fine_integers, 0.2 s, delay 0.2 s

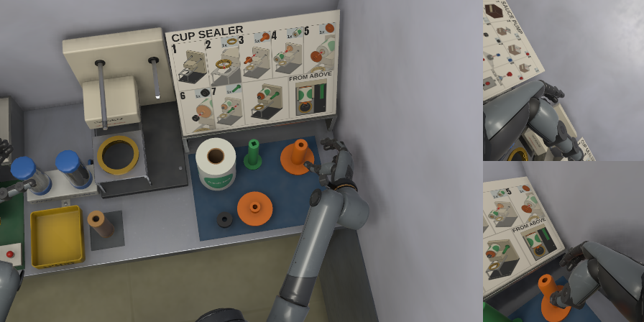R 400 -644 912, 71 29 -64, 38 -92 0, 56, tips 17 11 124, 27 83 125, 6 83 124, -13 40 67. L 562 8 1204, 28 -95 16, -96 -27 9, 96, tips 17 13 122, 29 -106 123, 6 -107 125, -18 -107 121. Base. Camera 15 -227 2228, 32 -16 -93, -44 -90 1
40032,-64350,91211,-26557,-5263,-12402,5565,1667,1098,12383,2685,8299,12478,560,8327,12425,-1313,4048,6656,56192,810,120392,13032,-8891,14350,9600,1683,1262,12196,2906,-10596,12349,560,-10688,12459,-1799,-10703,12099,0,0,0

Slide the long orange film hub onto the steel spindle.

40925,-63969,90356,-26534,-5245,-12407,5580,1678,1120,12382,2675,8241,12477,560,8274,12423,-1335,4063,6601,56183,802,120393,13030,-8890,14350,9600,1683,1261,12196,2905,-10594,12350,560,-10686,12460,-1800,-10704,12098,-6,-1,-2
